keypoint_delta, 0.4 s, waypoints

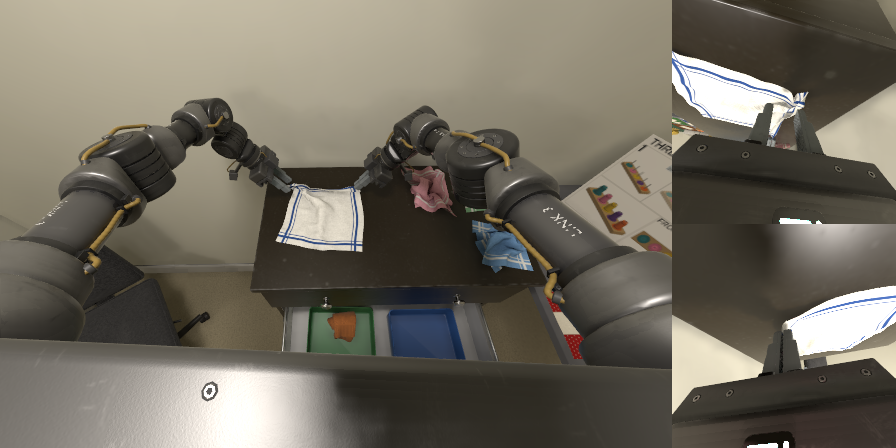R 73 624 553, -58 82 0, 2 1 -100, 2. L -156 612 547, 57 82 1, -2 0 100, 30. Base. Camera 1052, 0 84 54, 100 0 0

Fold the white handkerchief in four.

R500500500500500496500500505 L493493500 B500500500
